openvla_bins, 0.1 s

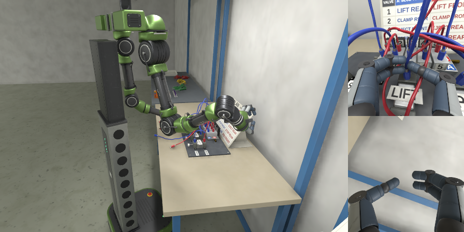R 379 9 939, 74 -12 67, -15 -99 0, 24, tips 0 -21 130, 12 20 130, -12 20 131. L 202 59 1625, 94 8 33, 24 54 -81, 2, tips 0 11 130, 12 -8 129, -12 -8 130. Base. Camera 804, 0 -91 -40

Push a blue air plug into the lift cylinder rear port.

128 128 128 128 128 128 49 128 128 128 128 128 128 128 128 128 128 127 128 128 128 128 0 128 128 128 128 128 128 128 128 128 128 128 128
